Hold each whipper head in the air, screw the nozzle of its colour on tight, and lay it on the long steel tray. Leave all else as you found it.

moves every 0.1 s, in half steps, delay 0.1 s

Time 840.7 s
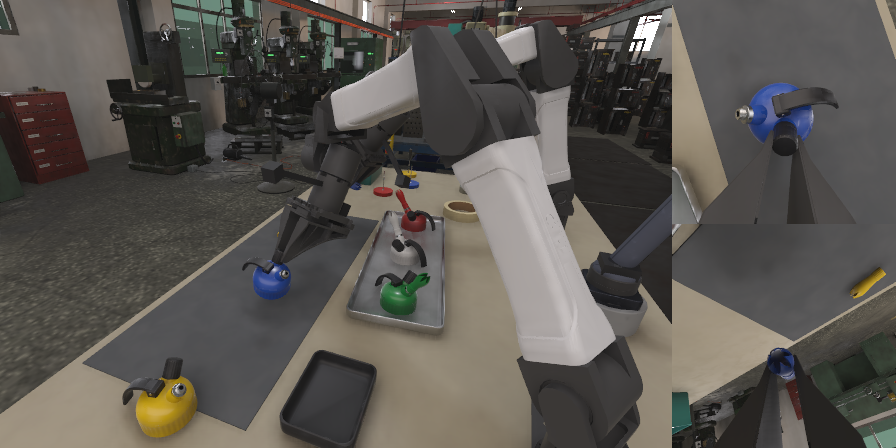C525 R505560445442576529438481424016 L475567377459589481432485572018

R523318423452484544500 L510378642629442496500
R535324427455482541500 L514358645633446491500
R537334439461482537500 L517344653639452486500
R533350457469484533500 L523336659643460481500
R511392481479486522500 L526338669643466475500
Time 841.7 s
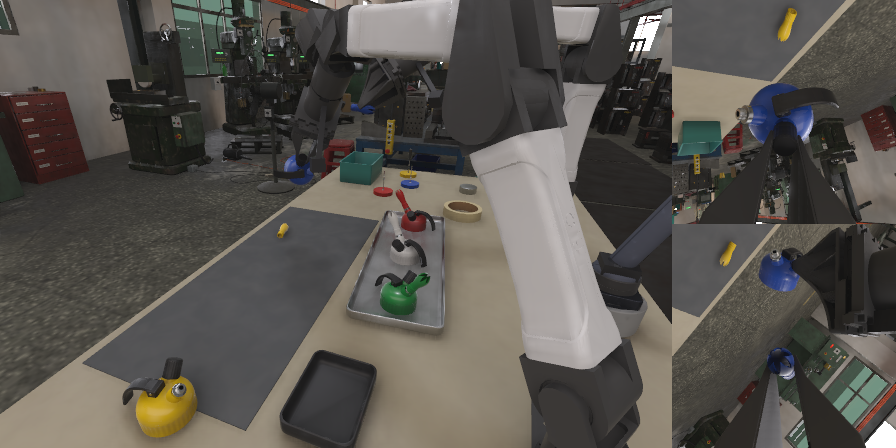C525 R506524436418558503459445427016 L481536423469562572407463491018

L572294600619526458500
R497498501501498498500 L575300570604528465500
L560330539578524477500
L543370516
L527404501536510496500
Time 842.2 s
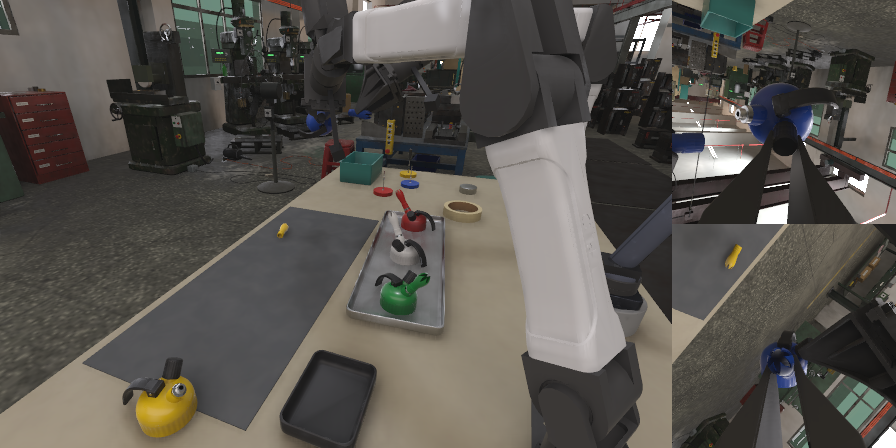C525 R506526436420559503458446427016 L491517438487523596401492488018

hold
hold
hold
R498496510500508500500 L510462495510508508500
R498494518499516502500 L513470500508514513500
R497492520499520502500 L515472501507516517500
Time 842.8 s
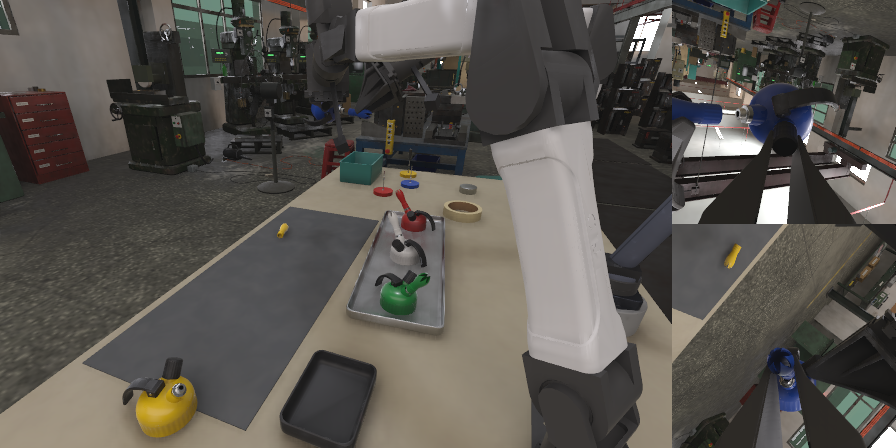C525 R506526436419559503458446427016 L493513439490517598401495491018

R499492521 L515472501507516517500
hold
L508472501
R499490508
hold
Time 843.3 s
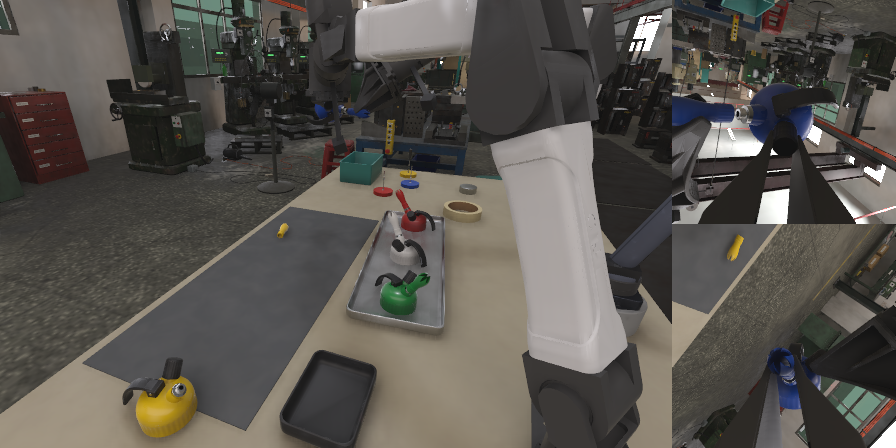C525 R505526438420559508453446430016 L494513439494517598401491496018

L504472499506504506500
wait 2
R500492506497508501500 L508474501505508508500
R499492508497510503500 L515476501507512511500
R497494509 L516476502
R497494508497510501500 L516476502507512511500
hold
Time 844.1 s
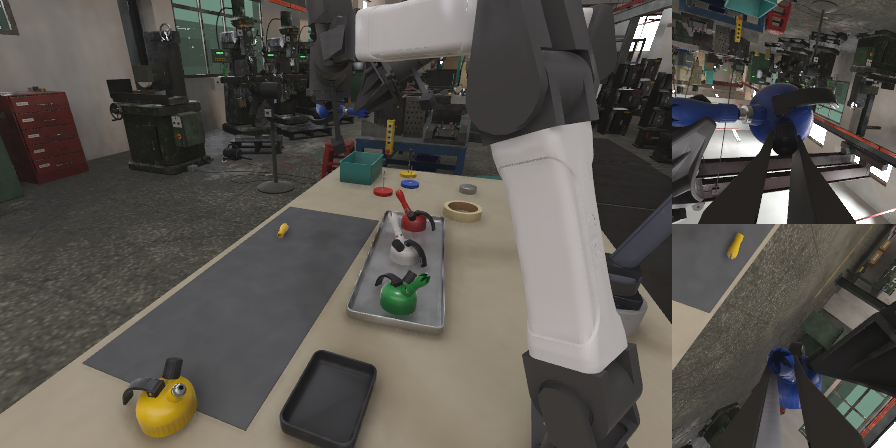C525 R505526439420559509452446431016 L495513440496517599401489498018

hold
R498494506499506502500
hold
hold
R479462494476500530500 L504478499507502505500
R463434485454494556500 L503478499505500504500
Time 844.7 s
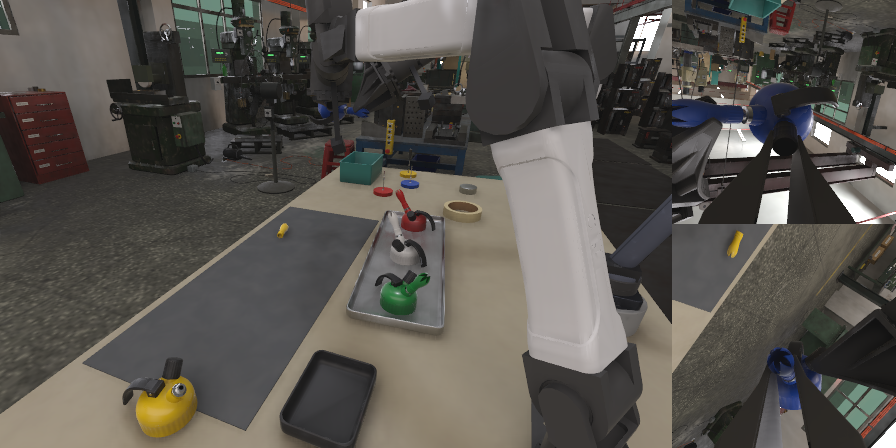C525 R505526439420559510451445432016 L496513440498517599401488500018

R461418479434488578500
R468408482418484592500
R479404486417484595500
R486404491417486593500
R491416497422490587500
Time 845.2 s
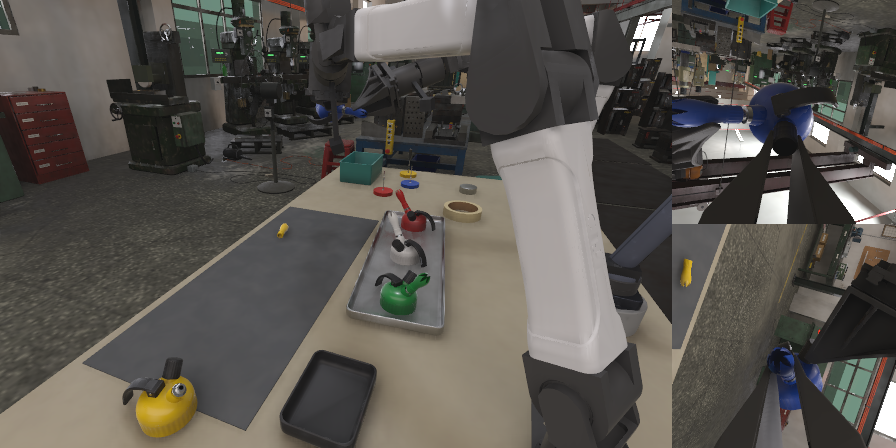C525 R502526439407535493472415455016 L495513440497517599401488499018

R493430502427494580500
R498440506431496573500
R497452508436496564500
R497470503447498551500
R499486497459500536500
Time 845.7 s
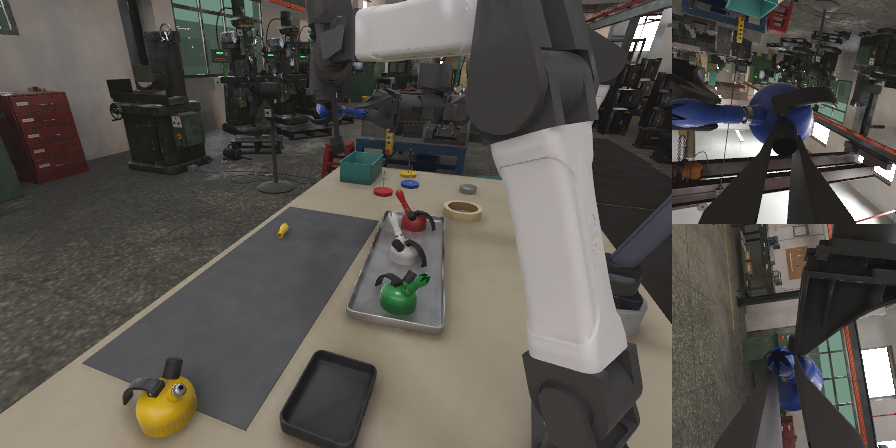C525 R501525439401500485502400491016 L496513440497517599401488499018

R511486487475498523500 L507476498
R520480480488496515500
R522480480
R519480481
hold
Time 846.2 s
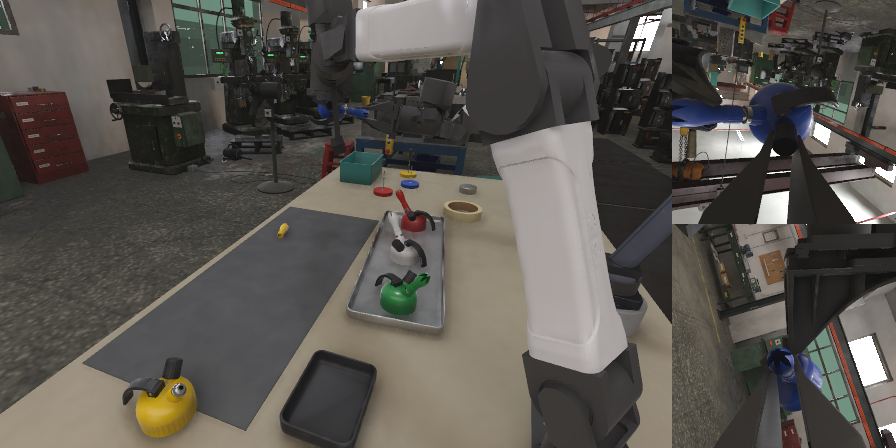C525 R501525438402488486511401503016 L496513440498517598401488500018

hold
R514480484500494506500 L501474498507500505500
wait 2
R515494493504504501534 L503476499
R520512499508514495500
R533540497519528477500
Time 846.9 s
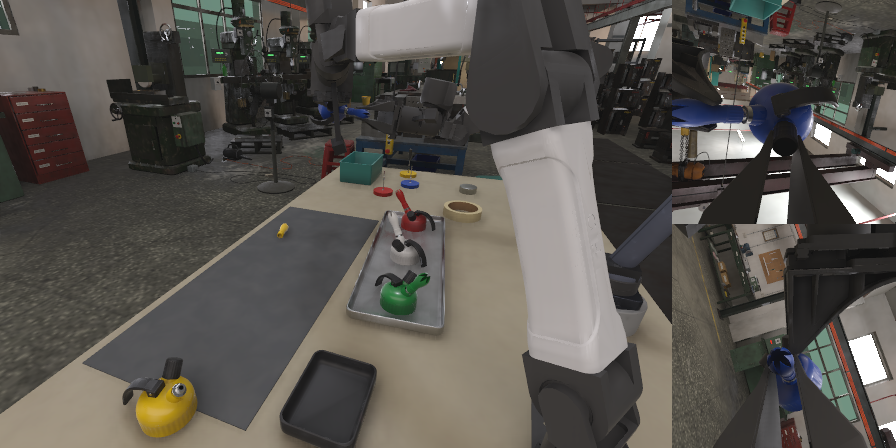C525 R501525438402488486512401503026 L496513440498517599401488500018

R545564493532540458500
R551562495547546447500
R550548503564546440500
R549544524585548431500
R548544545603550420500
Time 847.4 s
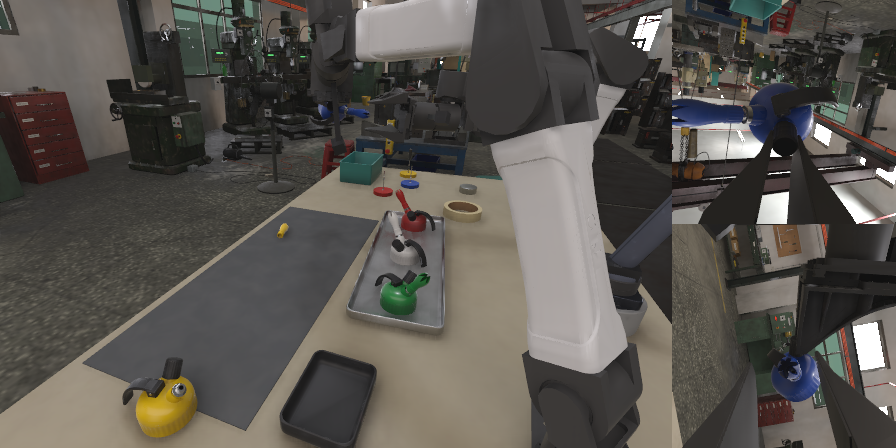C525 R508527433400501499499401488050 L496513440498517599401488500018

R547534553623550413500
R554522556640548406500
R558508553654546404500
R553494549663542402500
R543488541669538402500
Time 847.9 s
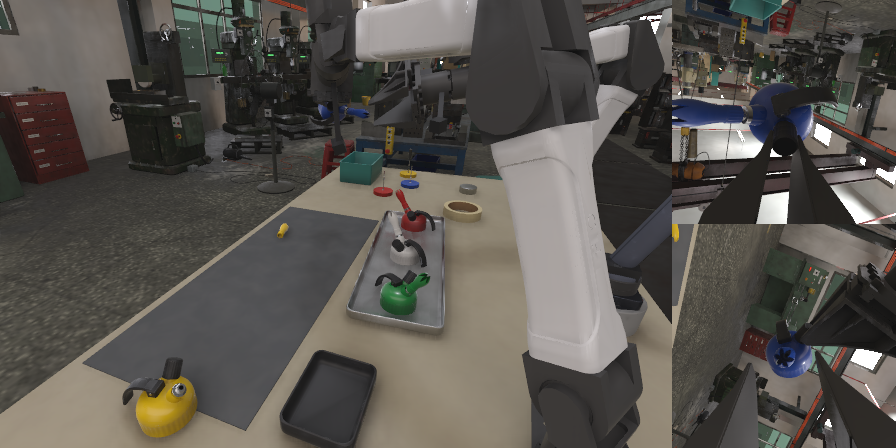C525 R512525434408526531460429442050 L496513440498517599401489500018

R536480530671532402500
R527470518667526407500
R521462507661520413500
R513470500649512418500
R506478496633506425500
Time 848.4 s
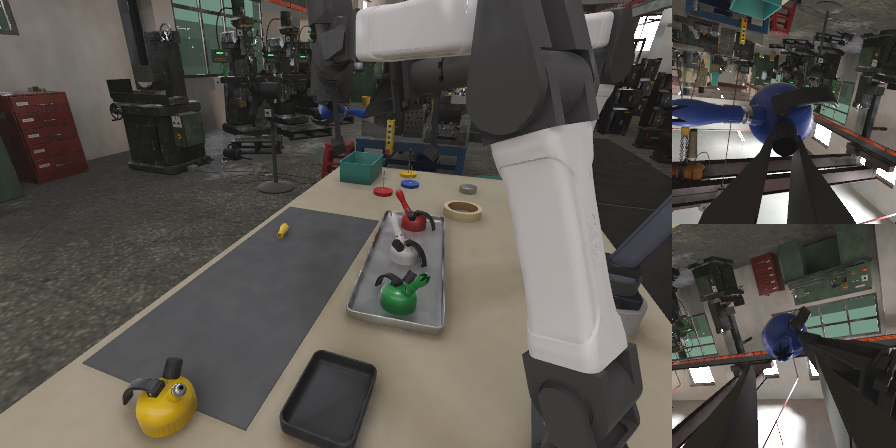C525 R514522433427522564438518423050 L496513440498517598401489500018

R502484494619504430500
R501494496608500431500
R496494492604496431500
R491490488598490433500
R490488486601486432500
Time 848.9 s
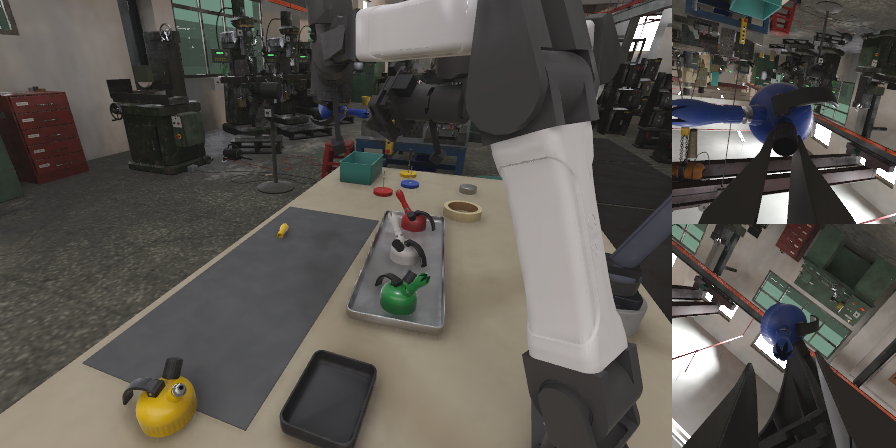C525 R514523432431505572461582458050 L496513440498517598401489500018

R486492484602484428500
R482500491603484422500
R475510499599484419500
R469518510583486428500
R461522520562488441500
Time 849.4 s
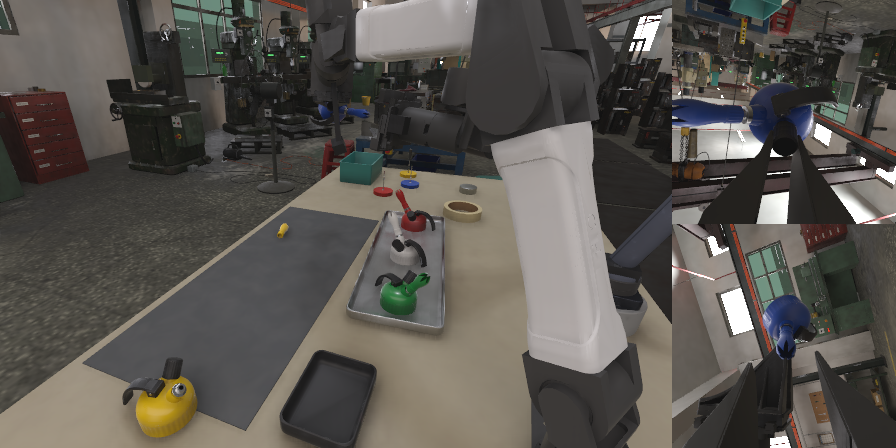C525 R513523431426496568501600506050 L496513440498517598401489500018

R456516529536492466500
R454506528511496487500
R458506521501498496500
R466502513
hold
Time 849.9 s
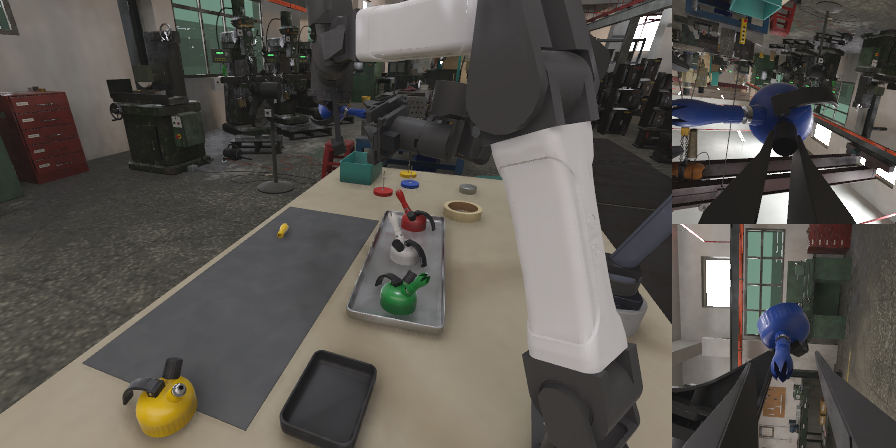C525 R508524436424497565519594527050 L496513440498517598401489500018

hold
R485504501
hold
R487500502500500500465
R496486505500502500500
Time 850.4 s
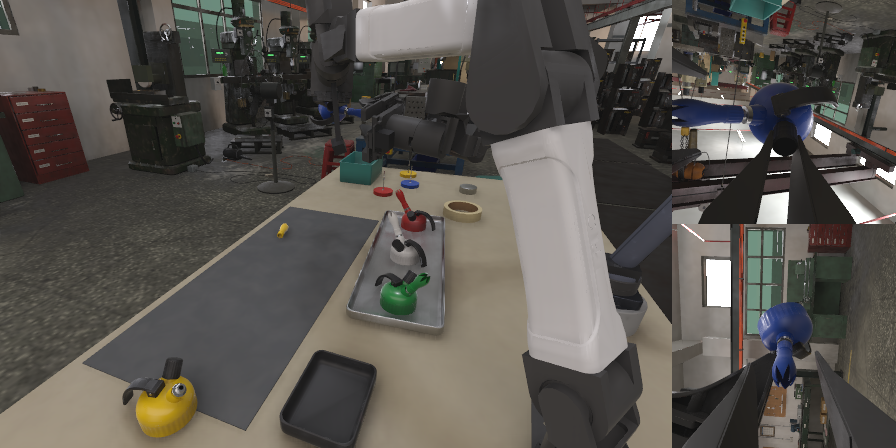C525 R506523437424497565518595527050 L496513440498517598401489500018

R503474510494506504500
R506482513464506529500
R507490515424504562500
R503492510390498592500 L503476499
R501494504365494615496
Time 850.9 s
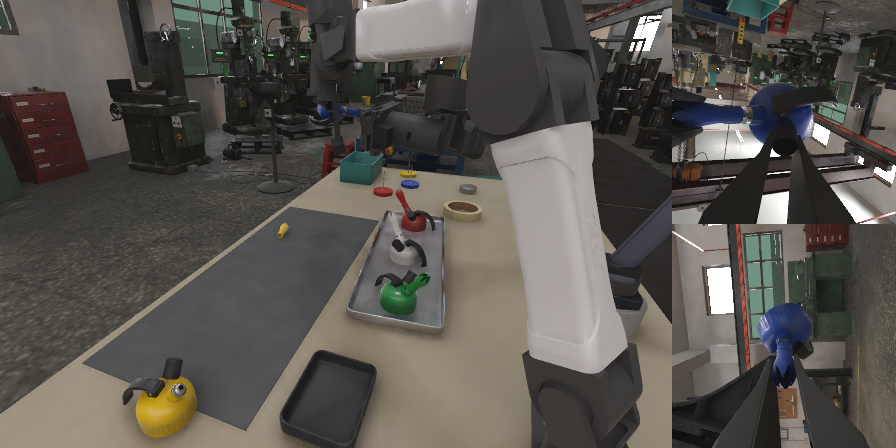C525 R506523437425497566509598515017 L496513440497517598401488499018

R501502503351492625500
R500512500343492628500
R499512497337492633500
R498508495337492633500
R495498492339492635500
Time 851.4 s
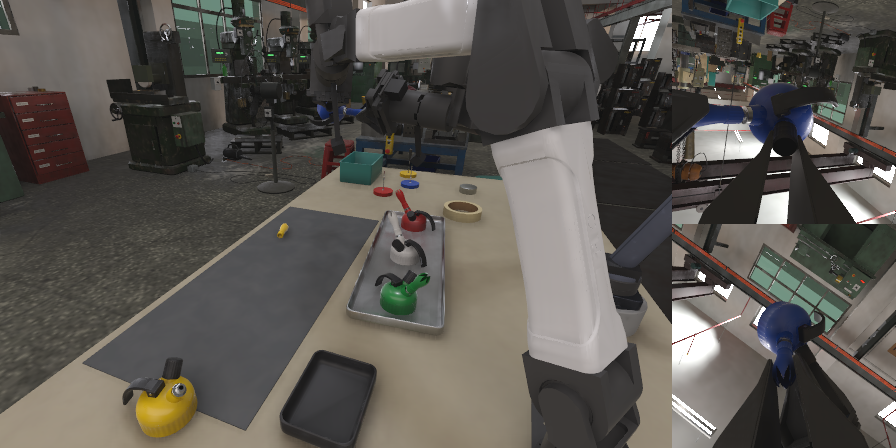C525 R507524438424498565451567445017 L496513440497517598401488499018

R493488491340490638500
R493480489339490640500
R495474492338490642500
R498468493337490645500
R499466496334490646500
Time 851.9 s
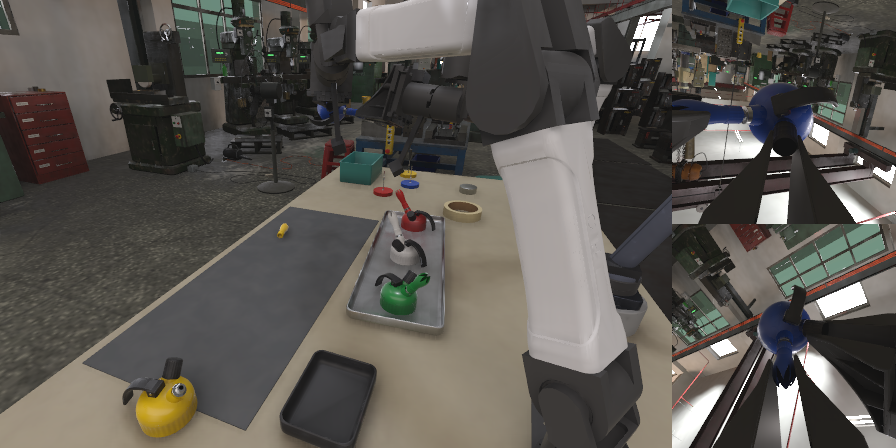C525 R506525438424498566439467428017 L496513440497517598401488499018

R497480497334492646500
R496494499338494642500
R497498501369496614500
R497498501407496581500
hold
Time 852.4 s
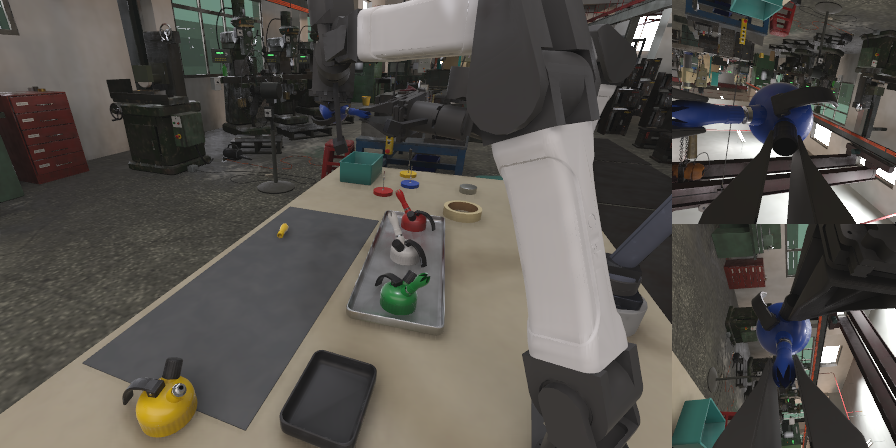C525 R506526438425498566490401486017 L497513440498517598401489500018

R499498504
R501498504487498512519
R502500507525500479500
R505502510565502443500
R513500511603504410500
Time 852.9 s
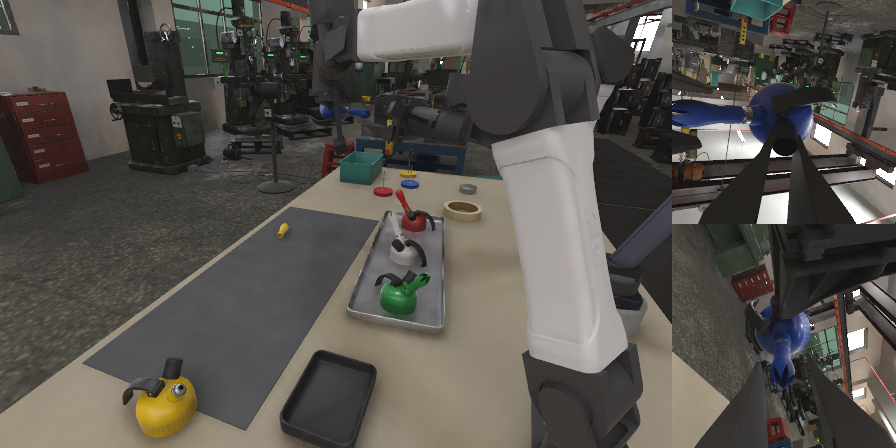C525 R506526438425498566502400499036 L497513440498517598401489500018

R519488513631506386500
R519478511645504376500
R517486512654506367500
R516492508658506362500
R516496508662506357500
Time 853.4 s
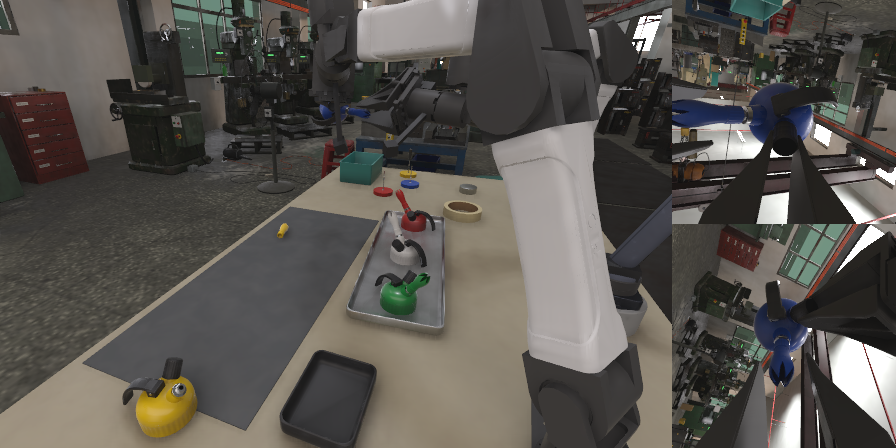C525 R507524439425497566452434442036 L497513440498517598401489500018

R511492506664508357500
R508486503664510359500
R506478500665510362500
R503472497664510364500
R500468494661510365500
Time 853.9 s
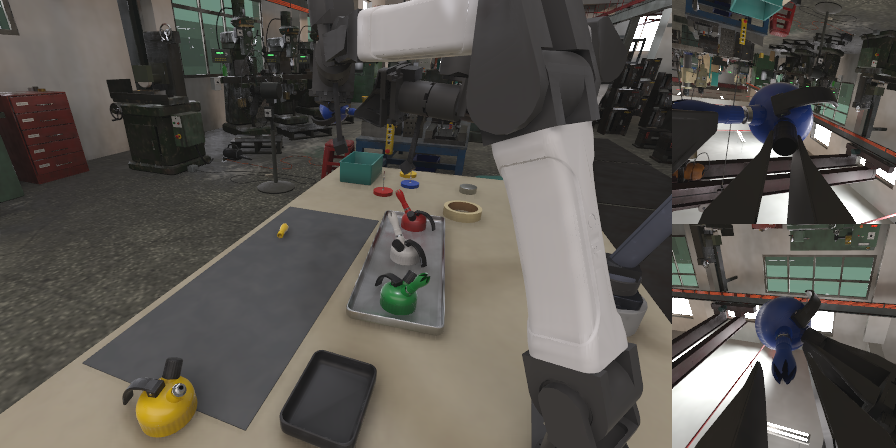C525 R508523438424497565439539431036 L497513440498517598401489500018

R497470490661510367500
R492486487660506369500
R487506483654502373500
R486510484621500399500
R492516487585500429500
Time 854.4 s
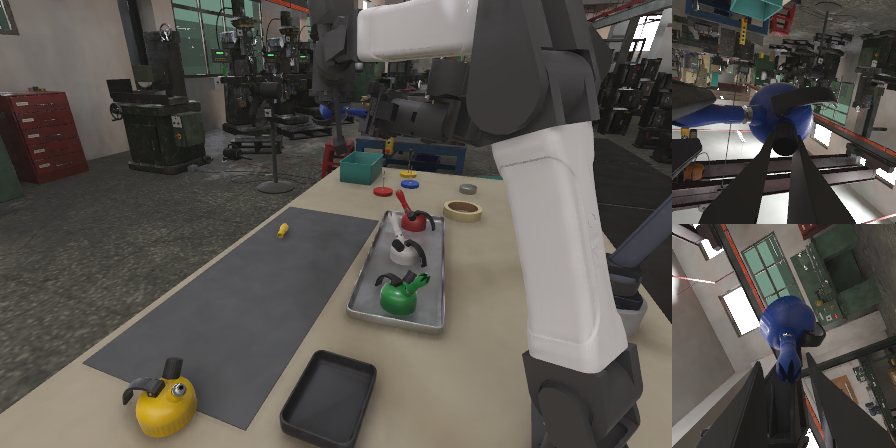C525 R507522437424497565493600497036 L497513440498517598401489500018

hold
R495504490
R498502493509498493478
R504506508473502522500
R511508521434506553500
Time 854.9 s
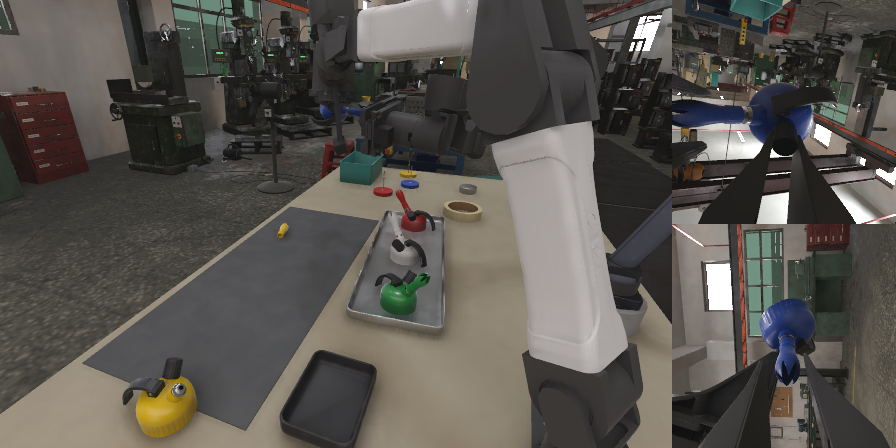C525 R506523436424497565516596523021 L497513440498517598401489500018

R508504520397502584500
R506500513370498608500
R505508508353498619500 L503470499508502503500
R507520505344498625500
R503520503339498627500
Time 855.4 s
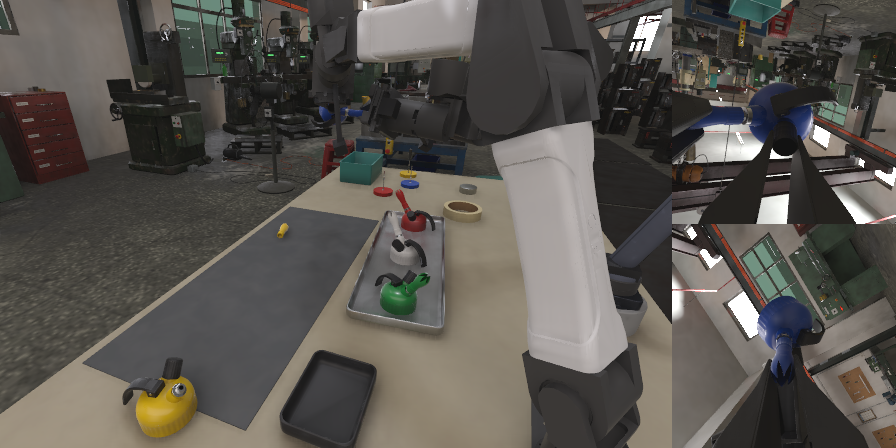C525 R507524437424497565473592472017 L496514440497518598401489499018

R500516500339498629500
R498506499340496631500
R494498498341494634500
R492490497342492637500
R493484495342492638500
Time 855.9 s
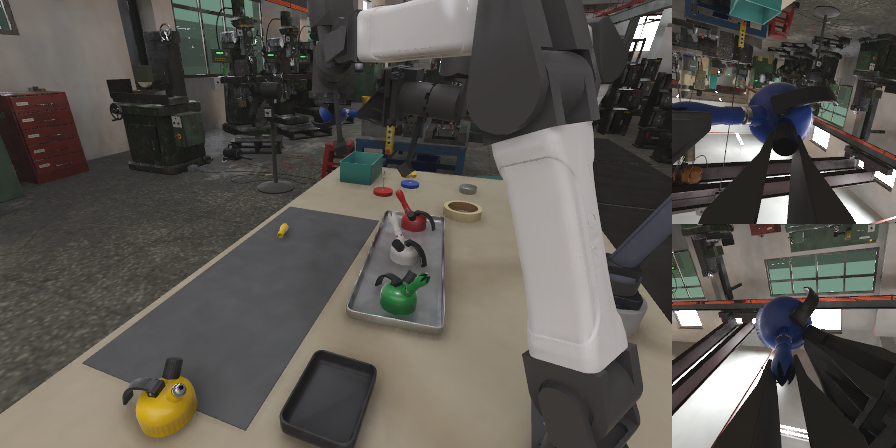C525 R507525438425498566434507425017 L496515440497519598401489499018

R495476496340490642500
R495474496340492644500
R494486498334494646500
R494500498338496642500
R494502500369496614500
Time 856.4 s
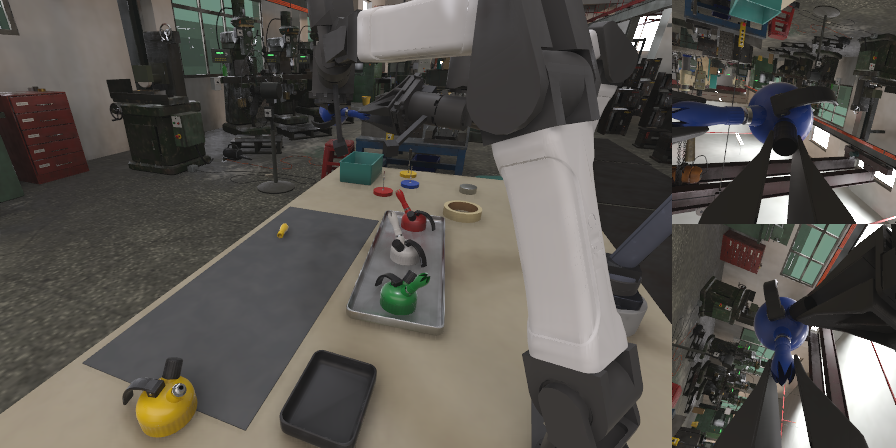C525 R507526439425499567465416459017 L496515440497519598401489499018

R496502501407496581500
hold
hold
R502506505517500483519
R507510509561502443500
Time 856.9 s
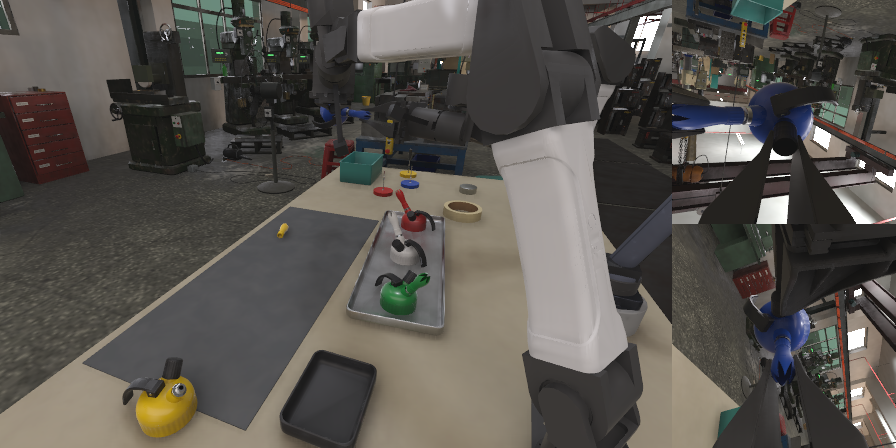C525 R507527438425499566501400501019 L497515440498519598401489500018

R514508509599504408500
R517498511629502385500
R516488508644502371500
R516496510652502361500
R515496505658500357500
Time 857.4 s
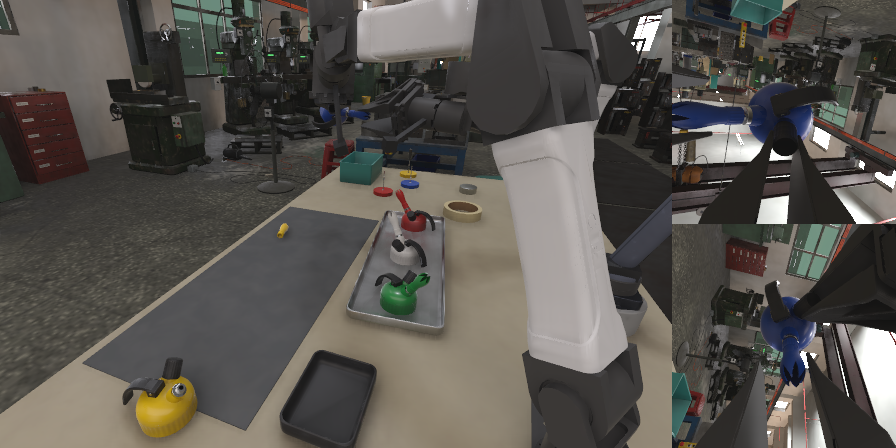C525 R507527439426500567460420455036 L497515440498519598401489500018

R514494507661502354500
R512492509664504353500
R511486506666506354500
R508478503667506356500
R503472499664506357500
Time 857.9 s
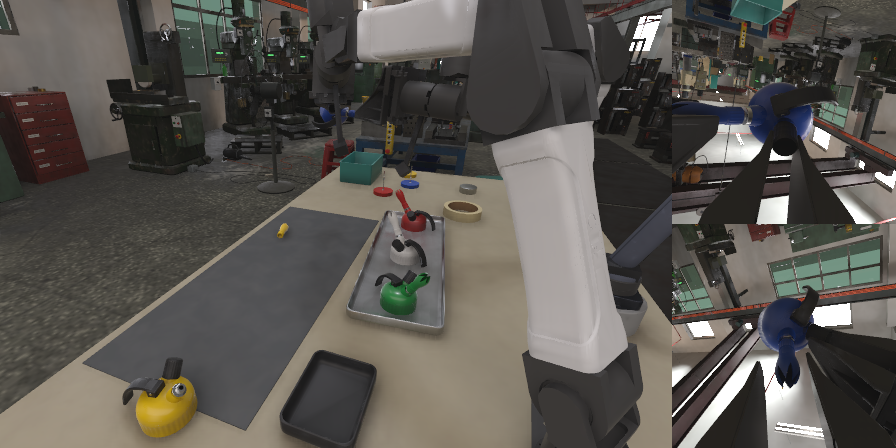C525 R508525438425499566435518427036 L497515440498519598401489500018

R498470495663506361500
R493470491661504365500
R490488488660500364500
R488506485653498370500
R490512486620498397500
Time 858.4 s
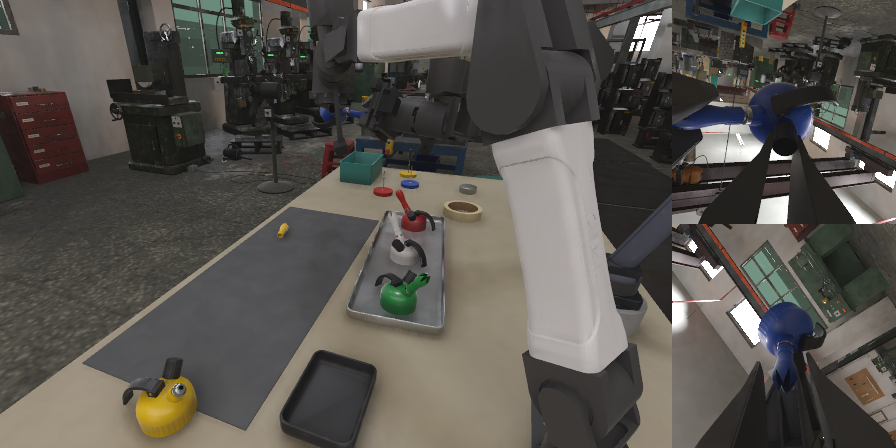C525 R507524438425499566483597482036 L497515440498519598401489500018

R494518487586498427500
hold
hold
R502496494480498514479
R504494499439498546500
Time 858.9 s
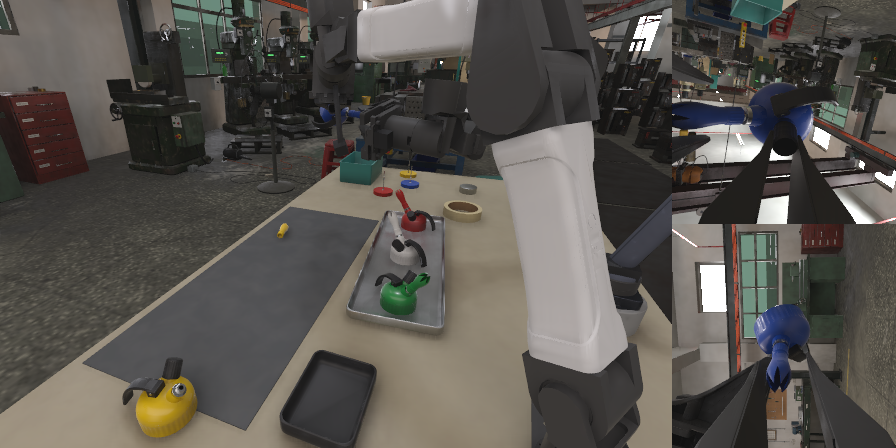C525 R506525437424499566519595523036 L497515440498519598401489500018

R505494504399498579500
R505492510372500602496
R502490507355500620500
R499492502345500629500
R499502497339500633500
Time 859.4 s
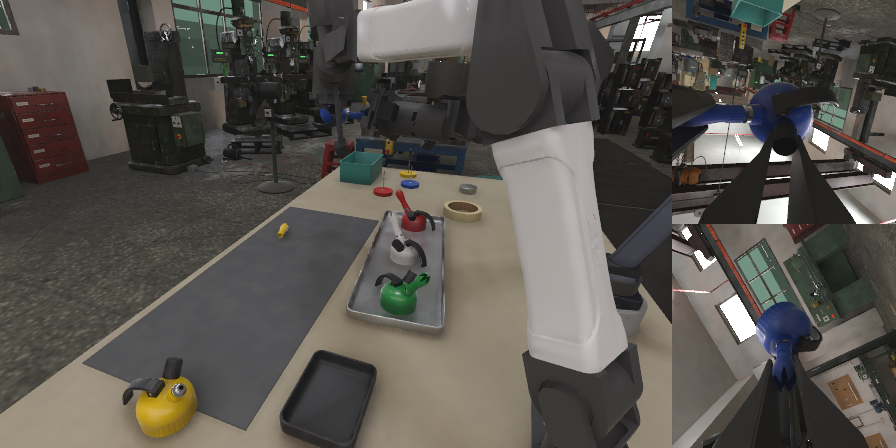C525 R507525438424501565479594474017 L497515439498520598400490500018

R499508496337500635500
R496502494336500636500
R493494491337498639500
R493486491339498640500
R492480493338498642500
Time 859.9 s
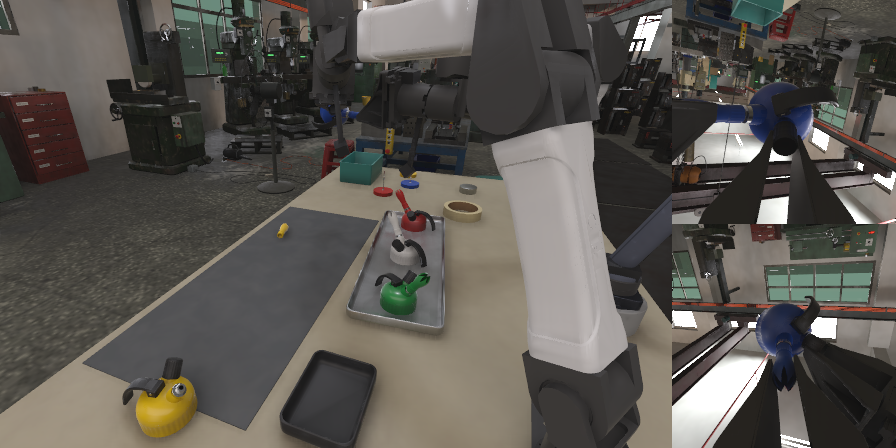C525 R507526439425501566435513425017 L497515439498519598400490500018

R494472494338498643500
R494470494337498645500
R494482494334500646500
R493496495336502641500
R494500498368502614500
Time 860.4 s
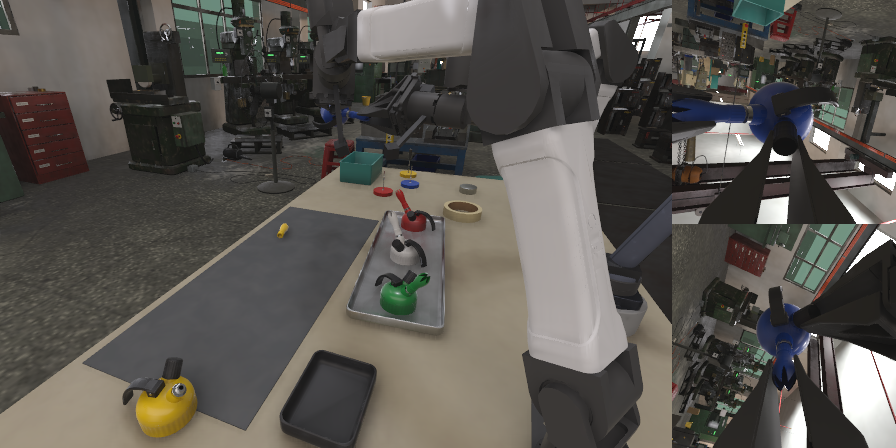C525 R506527438425501566461419457017 L497515439498519598400490500018

hold
R497500501442500549500
hold
hold
R508502501525500477519
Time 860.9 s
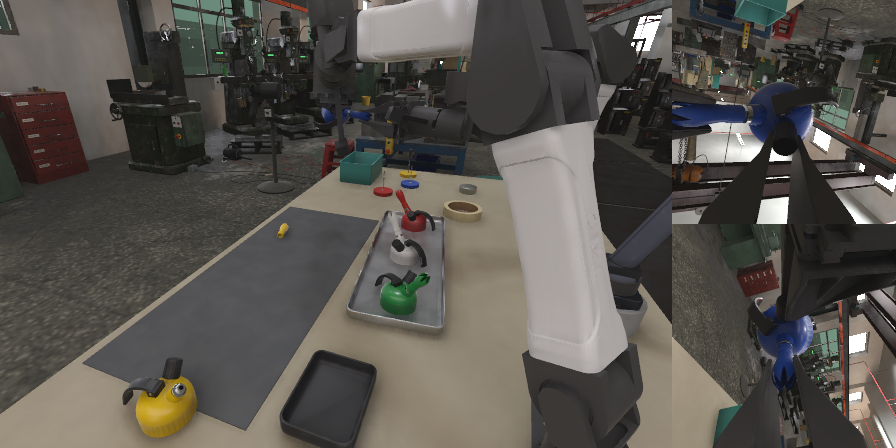C525 R506527438425502566497400499017 L497515439499519598400491501018

R516502502564502440500
R523498506604500406500
R528486512631500384500
R523478513644498373500
R519486511651498363500
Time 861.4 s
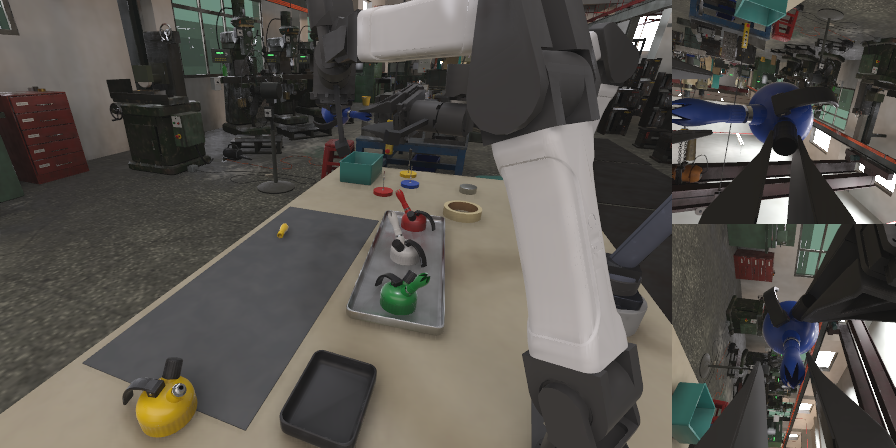C525 R508528438425503566466412466036 L497515439499519598400491501018

R517492511658498357500
R516494508661498354500
R511494504664500351500
R508488503666500352500
R504478501667500354500
